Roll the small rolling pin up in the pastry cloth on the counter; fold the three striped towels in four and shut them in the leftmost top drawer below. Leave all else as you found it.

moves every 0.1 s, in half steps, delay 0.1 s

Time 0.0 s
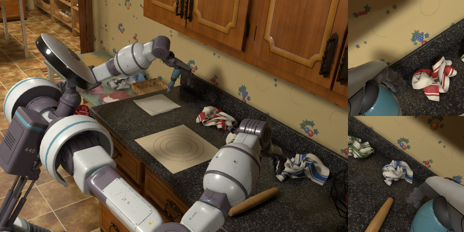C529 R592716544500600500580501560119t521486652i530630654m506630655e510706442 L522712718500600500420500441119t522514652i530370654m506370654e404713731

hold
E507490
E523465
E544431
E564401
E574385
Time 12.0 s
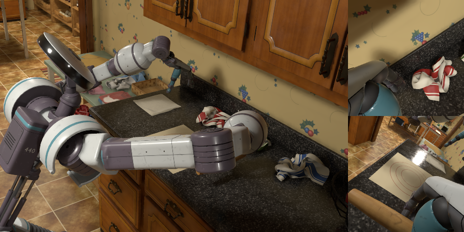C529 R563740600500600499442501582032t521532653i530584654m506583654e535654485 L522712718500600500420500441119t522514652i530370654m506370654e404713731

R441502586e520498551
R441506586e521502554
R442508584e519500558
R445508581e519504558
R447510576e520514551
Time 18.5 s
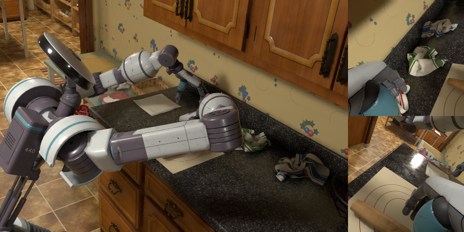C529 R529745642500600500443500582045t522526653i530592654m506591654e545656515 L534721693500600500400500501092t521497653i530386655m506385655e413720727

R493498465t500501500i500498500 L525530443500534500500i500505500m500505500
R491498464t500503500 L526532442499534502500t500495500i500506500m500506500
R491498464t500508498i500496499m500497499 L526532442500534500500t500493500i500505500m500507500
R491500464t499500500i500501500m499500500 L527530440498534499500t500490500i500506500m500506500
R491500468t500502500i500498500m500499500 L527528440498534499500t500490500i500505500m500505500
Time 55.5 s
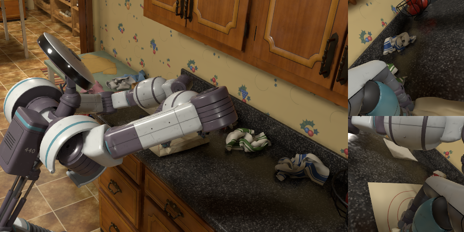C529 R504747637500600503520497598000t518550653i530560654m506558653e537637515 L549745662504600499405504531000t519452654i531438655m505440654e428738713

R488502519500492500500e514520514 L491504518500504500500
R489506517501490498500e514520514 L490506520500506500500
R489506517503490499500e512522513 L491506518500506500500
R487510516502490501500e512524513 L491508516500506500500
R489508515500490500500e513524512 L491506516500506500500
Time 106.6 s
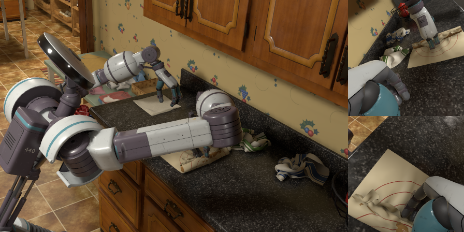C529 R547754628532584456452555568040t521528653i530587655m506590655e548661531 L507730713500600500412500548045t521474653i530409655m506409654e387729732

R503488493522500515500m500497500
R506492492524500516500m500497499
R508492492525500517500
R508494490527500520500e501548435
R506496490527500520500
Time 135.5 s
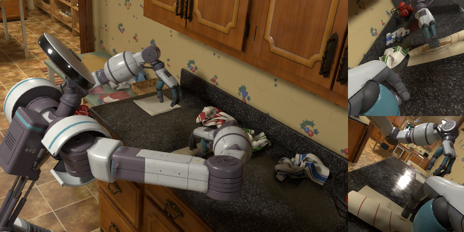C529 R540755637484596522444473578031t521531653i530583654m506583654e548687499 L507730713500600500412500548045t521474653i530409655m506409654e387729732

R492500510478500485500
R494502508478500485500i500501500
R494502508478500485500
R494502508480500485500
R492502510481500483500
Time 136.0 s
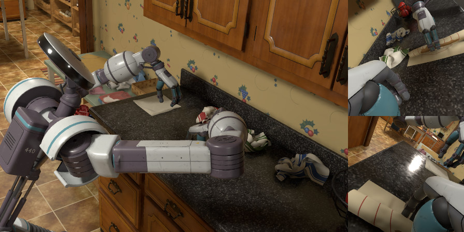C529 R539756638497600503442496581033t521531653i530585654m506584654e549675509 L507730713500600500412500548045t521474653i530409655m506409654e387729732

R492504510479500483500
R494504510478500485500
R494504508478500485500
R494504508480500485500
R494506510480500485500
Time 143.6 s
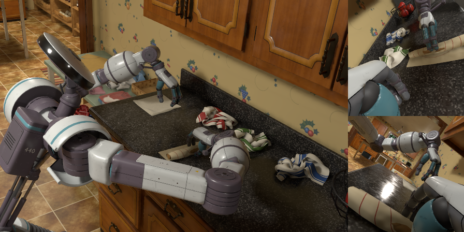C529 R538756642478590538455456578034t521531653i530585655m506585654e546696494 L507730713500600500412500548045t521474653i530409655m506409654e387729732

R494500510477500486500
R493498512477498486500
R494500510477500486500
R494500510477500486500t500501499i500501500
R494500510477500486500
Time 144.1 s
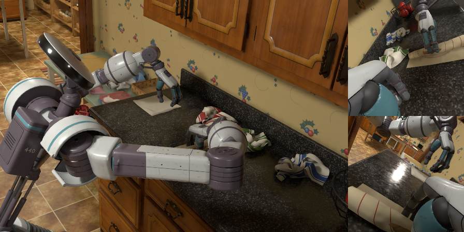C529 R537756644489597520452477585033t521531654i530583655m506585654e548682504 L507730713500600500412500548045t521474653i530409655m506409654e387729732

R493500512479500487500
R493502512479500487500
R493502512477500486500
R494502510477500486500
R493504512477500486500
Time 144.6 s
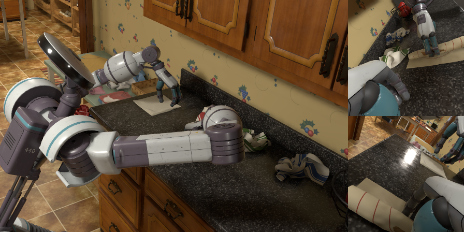C529 R536757646500600501450499587033t521531653i530584655m506585654e549668516 L507730713500600500412500548045t521474653i530409655m506409654e387729732

R493504512477500488500
R493504512477500486500t501501500
R494506510479500487500
R494506510479500487500
R494506510477500486500
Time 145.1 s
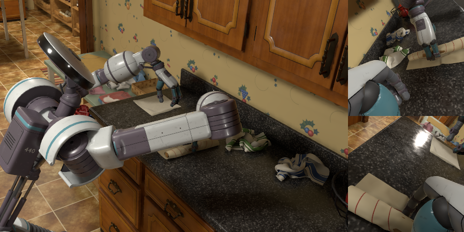C529 R535758648511598482451521585032t522531653i530583654m506585654e546655532 L507730713500600500412500548045t521474653i530409655m506409654e387729732

R494508508477500486500t500500501i500503501
R494508508477500486500
R494508508477500488500i500505501
R495510507477500488500i500506502
R494510508477500486500t500502499i500508501m500502501
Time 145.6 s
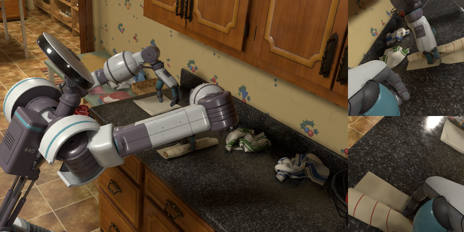C529 R533757649520592465455540580031t522530654i530580654m506584654e545655545 L506730713500600500412500548045t521474653i530409655m506409654e387729732

R498498510478500485500
R498510504484502491500i501509502m500503502
R501514498i501508502m500503502
Rt499500500m500503501
Rm500504501
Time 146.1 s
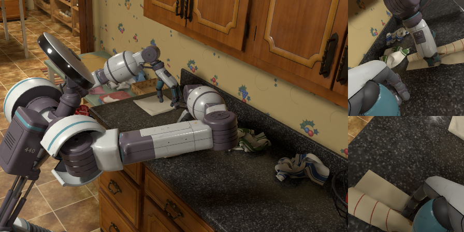C529 R533756651527584454459554574031t522532653i530583654m506583654e550676550 L507730713500600500412500548045t521474653i530409655m506409654e387729732

Rt500499500i500509501e507542499
Re512582492
Re510584496
Ri500510502m500505501
R502512496
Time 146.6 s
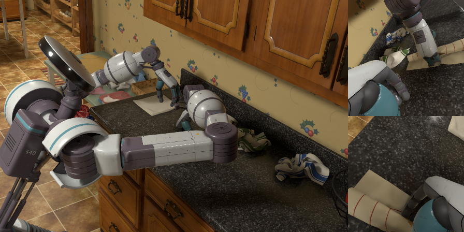C529 R533756651527585454459553574032t521531653i530583654m506583654e552687548 L507730713500600500412500548045t521474653i530409655m506409654e387730732

R501510498i500510502m500504501e500514504
R500508500e501524503
R500508500e501528503
Ri501509502m500503501e501522503
hold
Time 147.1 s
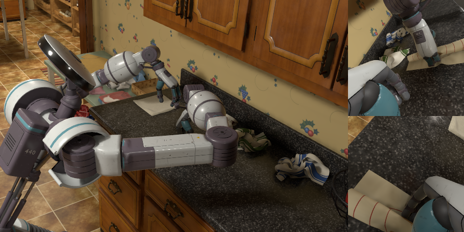C529 R533756651527584453459554574034t521531653i530585654m506585655e552691549 L507730713500600500412500548045t521474653i530409655m506409654e387730732

R500508500i501509502
hold
hold
R499500497507498505500t500501500m500501501e502492486
R500492496513498510500i500504500m500499500e503474462
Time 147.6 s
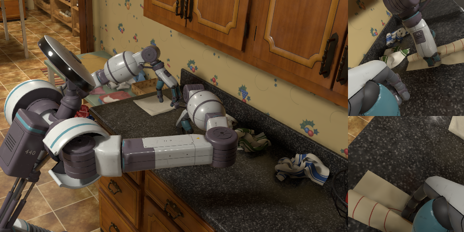C529 R533756651527584453459554573034t521531653i530585655m506586655e552692549 L507730713500600500412500548045t521474653i530409655m506409654e387730732

R503486493519498512500i500502500e503468451
R504482491523500514500t500501500i500497499m500497499e502470442
R504486491525500517500t500503500i500493499e502480438
R506486492527500518500t500507499i500491499m500497499e501488429
R507494488529500518500t500499500i500499500m500499500e501512429
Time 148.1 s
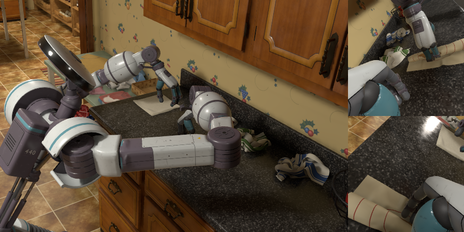C529 R532752650518593468454537580032t522532653i530585655m506584655e552685538 L507730713500600500412500548045t521474653i530409655m506409654e387730732

R508494486531500519500t500502500i500499500m500498500e499514424
R509496484531500519500t500498500i500501500e497516419
R511494485534500518500i500499500e493510422
R509500484534500518500t500501500i500498500e492516425
R509500484535500521500t500505499i500496499m500498499e490522429
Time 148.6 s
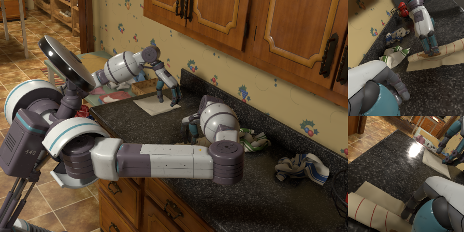C529 R534751648502600497450504587027t521534653i530582655m506582654e552687519 L507730713500600500412500548045t521474653i530409655m506409654e387730732

R509504484535498521500t500501500i500499500m500499500e489526433
R512502487533500520500t500501500i500498500m500499500e488528439
R509504489534500518500t500498501i500501501e488534445
R507510488531500519500t500500501i500499500e488542450
R506508490529500518500t500505499i500497499m500498500e489540459
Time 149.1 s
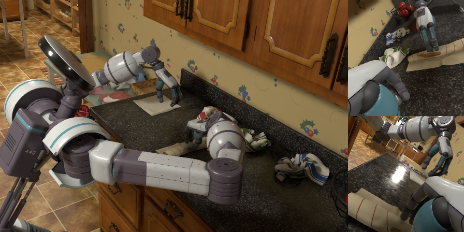C529 R535751646487596523451474583023t522536653i530579655m506580654e549693503 L507730713500600500412500548045t521474653i530409655m506409654e387730732

R506508490528500516500t500501500i500499500m500501500e488538461
R506510490526500515500m500499500e488538465
R506510492524500514500e490540477
R505510493523500514500e491542481
R502510494520500510500e492534484
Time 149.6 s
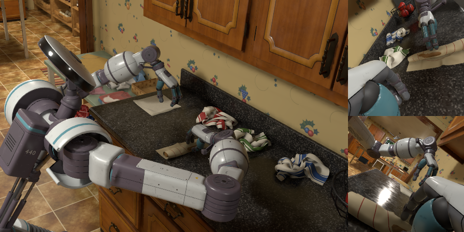C529 R536753645473584546458446573022t521537653i530579655m506579654e546703494 L507730713500600500412500548045t521474653i530409655m506409654e387730732

R502506496512500507500e496518494
hold
hold
hold
hold
Rm500499500
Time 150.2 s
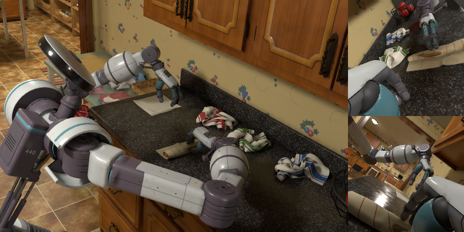C529 R536753644470580552460440569022t521537653i530579655m506579654e545707492 L507730713500600500412500548045t521474653i530409655m506409654e387730732

hold
R499502502502500501500
R498502504504500502500
R498504506505500504500
R498506504
R499506502
hold
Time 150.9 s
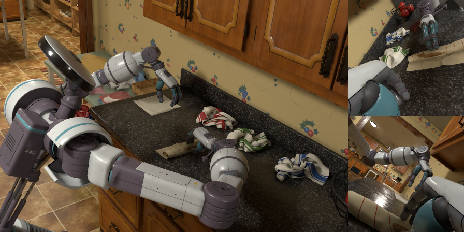C529 R536754645468578554461437567022t521537653i530579655m506579654e545708492 L507730713500600500412500548045t521474653i530409655m506409654e387730732

R499504502498500499500m499498500
R498500506492500494500i499500499
R494500508482500491500
R493500512477500486500
R492500514476500486500m501498500
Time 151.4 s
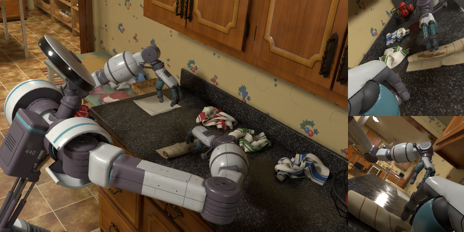C529 R535753645472583549459444572022t521537653i529579654m505580655e546705493 L507730713500600500412500548045t521474653i530409655m506409654e387730732

R493500512476500486500i501500501
R493500512477500488500m501497500
R493502512477500488500
R493502512475500487500i500499500
R493502512476500486500
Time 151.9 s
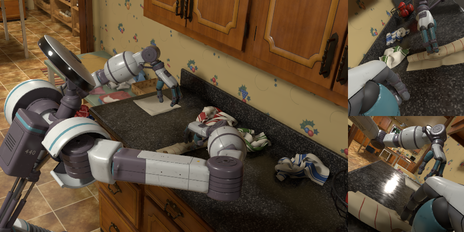C529 R534753648480592534454461580022t521537653i530579655m506579654e549690501 L507730713500600500412500548045t521474653i530409655m506409654e387730732

R491502511476500486500
R492502510475500487500
R493504512475500487500m500499501
R493504512475500487500m500500501
R493504512476500486500
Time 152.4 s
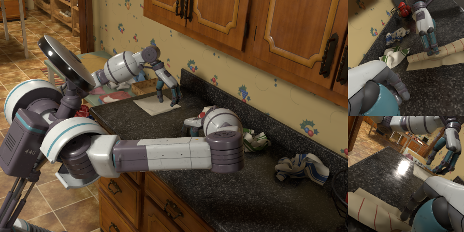C529 R532752650492599513451485586021t521537653i530578655m506578654e549673513 L507730713500600500412500548045t521474653i530409655m506409654e387730732

R493504512476500486500t500501500
R493502512476500486500
R493502512475500487500
R493504512477500488500m499500500
R491504511477500486500
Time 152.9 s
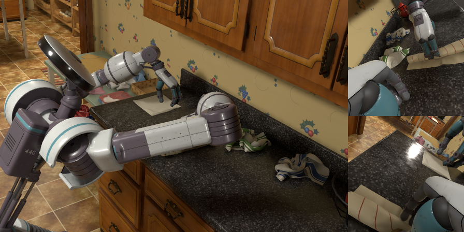C529 R531753652504600492450509586021t521537653i530579655m506578655e546658529 L507730713500600500412500548045t521474653i530409655m506409654e387730732

R491502511477500486500m500501499
R491502511476500486500
R493504512477500486500
R493504512477500486500
R495504511477502486500
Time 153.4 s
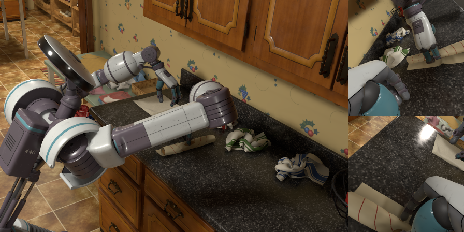C529 R530753654514596474452529583021t521537653i530579655m506579654e543651544 L507730713500600500412500548045t521474653i530409655m506409654e387730732

R503492510479502483500
R509478510485500483500
R496504505491500496500
R489520500
hold
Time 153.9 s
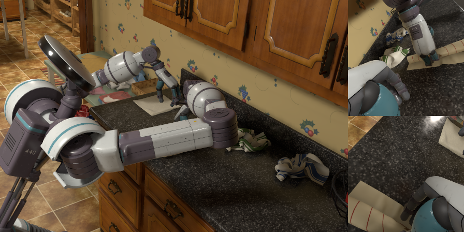C529 R529753656523589460456546577021t521537653i530578655m506579654e550673549 L507730713500600500412500548045t521474653i530409655m506409654e387730732

hold
Re508540497
Re512578492
Re511598494
R501504498e506576496
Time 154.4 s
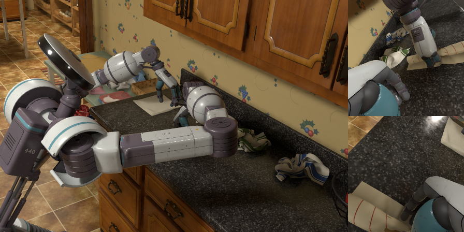C529 R529753656523589460456546577022t521537653i530578655m506579654e551682549 L507730713500600500412500548045t521474653i530409655m506409654e387729732

R498504499503500503500t501501500
R496502505508500506500
R495500507512500507500t501503500
R495500507514498508500
R498500506514498508500
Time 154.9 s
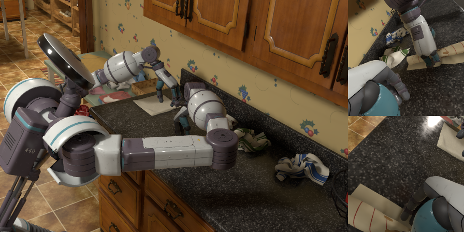C529 R528753657520592465455540580022t521536653i530578655m506579654e552693547 L507730713500600500412500548045t521474653i530409655m506409654e387729732

R496502505512500507500
R495504507512500507500
R495502507514500508500t501501500
R498502506514500508500
R498502504514500508500
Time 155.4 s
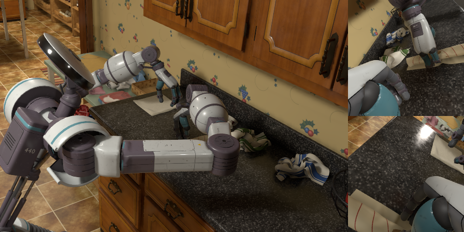C529 R527752659514596475453528583019t521539653i530578655m506579654e553696542 L507730713500600500412500548045t521474653i530409655m506409654e387729732

R497502503512500507500t501499500
R496502505512500507500
R497502507514500508500t501498500
R498502506514500508500
R496502505514498508500t500499500
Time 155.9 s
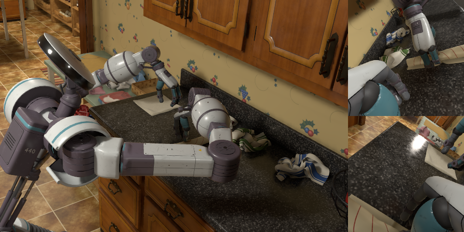C529 R526752661509598485452518586020t522538653i530578655m506579654e553699537 L507730713500600500412500548045t521474653i530409655m506409654e387729732

R496500505512498507500
R498500506512500507500
R497502507514500508500
R498504506514500508500t499500500
R496502505512500507500
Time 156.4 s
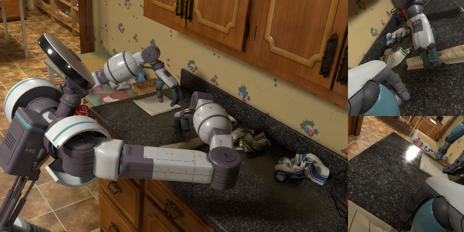C529 R524753663502600497450503587021t522537653i530578655m506579654e553703533 L507730713500600500412500548045t521474653i530409655m506409654e387729732

R498502504512500507500
R496504505512500507500
R498504506512500507500
R498504506512500507500
R498504504512500507500
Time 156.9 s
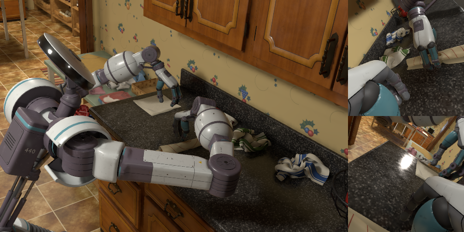C529 R523753665496600508450491586021t521537653i530578655m506579654e552707528 L507730713500600500412500548045t521474653i530409655m506409654e387729732

R497504503512500507500
R496504505512500507500
R498504506512500507500
R498502504508500506500
hold
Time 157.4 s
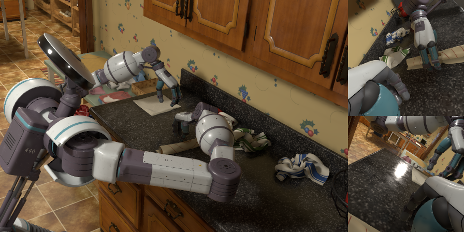C529 R522754667490598518451479585021t521537653i530578655m506579654e552709524 L507730713500600500412500548045t521474653i530409655m506409654e387729732

hold
hold
R499490502t500498500i500502500m500502500e503476499
R498480504e504460502
R498472504t500496500i500504500m500504500e504458502
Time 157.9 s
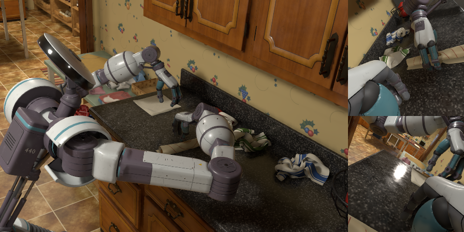C529 R522754667489598519452478585022t521537653i530579655m506579654e552707524 L507730713500600500412500548045t521474653i530409655m506409654e387729732

R497474501t500499500i500502500m500501500e502468501
R497476501t500496500i500504500m500504500e502470501
R500478500t500499500i500502500m500501500e501470498
R501486498t500495500i500504500m500504500e501474498
R504488495499498497500t500499500i500501500m500501500e500474500
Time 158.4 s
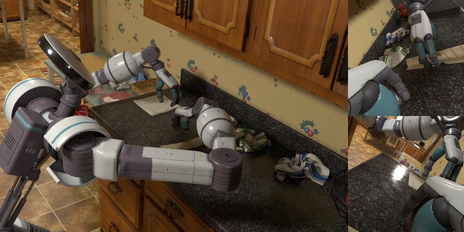C529 R522747667489598519452478585031t521533653i530584655m506584654e553698524 L507730713500600500412500548045t521474653i530409655m506409654e387729732

R505492487t500495500i500504500m500504500e499478491
R509492482498498499500t500499500i500501500m500501500e498476488
R513496475496498498500t500496500i500504500m500504500e498472484
R516496472496496498500t501499500i500501500m500501500e497464481
R517496470t501495500i500504500m500504500e496464479
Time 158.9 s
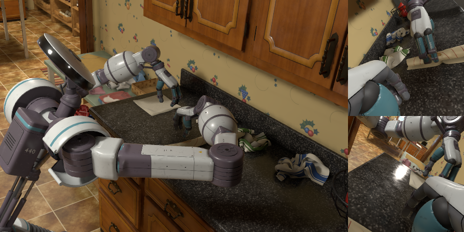C529 R524745663490598517450481584039t521528653i530588655m506588654e552692522 L507730713500600500412500548045t521474653i530409655m506409654e387729732

R517494470498498499500t500499500i500501500m500501500e495466476
R514500471t500496500i500504500m500504500e496482479
R514498476499498497500t500493500i500506500m500506500
R509504484t500491500i500509500m500509500
R504498495498500499500
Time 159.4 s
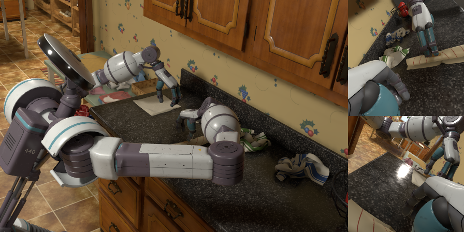C529 R528745655491598516448482584052t521522653i530594655m506594654e551685516 L507730713500600500412500548045t521474653i530409655m506409654e387729732

R500500500
hold
R500502500
R501508498498500499500
R502514496496502498500
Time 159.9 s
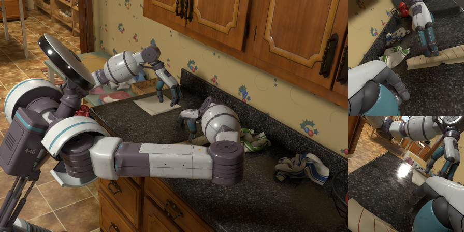C529 R528745655491599515448483584062t521517653i530599655m506599654e551685515 L507730713500600500412500548045t521474653i530409655m506409654e387729732

R500520496494504498500
R500524494495504496500
R500528494495504496500
R502528496495504496500t500503500i500498500m500499500
R501528498t500504500i500499500
